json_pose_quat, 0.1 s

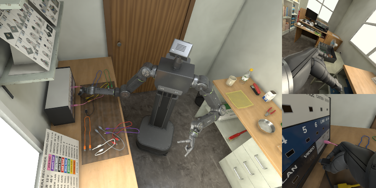R 191 -805 60, 32 -56 -77, -87 -50 0, 8, tips 11 24 105, 13 52 106, 5 38 52, -8 36 46, -19 35 42. L 501 181 201, 56 -74 -37, -76 -64 11, 61, tips 13 11 103, 13 -88 104, 5 -37 62, -8 -34 56, -18 -32 50. Base. Camera 1027 -56 1282, -64 -12 -76, -27 96 8
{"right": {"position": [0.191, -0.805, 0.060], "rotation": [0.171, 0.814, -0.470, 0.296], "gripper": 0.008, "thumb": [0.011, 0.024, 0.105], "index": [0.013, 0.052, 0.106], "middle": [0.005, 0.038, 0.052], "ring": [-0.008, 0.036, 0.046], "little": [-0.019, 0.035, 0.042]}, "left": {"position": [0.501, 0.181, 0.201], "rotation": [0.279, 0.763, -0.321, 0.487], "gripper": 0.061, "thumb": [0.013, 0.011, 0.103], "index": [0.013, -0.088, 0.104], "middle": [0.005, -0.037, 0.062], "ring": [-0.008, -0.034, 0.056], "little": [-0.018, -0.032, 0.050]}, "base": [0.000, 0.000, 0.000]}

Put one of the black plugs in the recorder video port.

{"right": {"position": [0.194, -0.811, 0.060], "rotation": [0.185, 0.797, -0.498, 0.287], "gripper": 0.000, "thumb": [0.014, 0.039, 0.101], "index": [0.015, 0.037, 0.101], "ring": [-0.009, 0.036, 0.046], "little": [-0.018, 0.035, 0.042]}, "left": {"rotation": [0.280, 0.763, -0.321, 0.487], "gripper": 0.060, "thumb": [0.013, 0.010, 0.103], "index": [0.013, -0.089, 0.104], "ring": [-0.009, -0.034, 0.055]}}
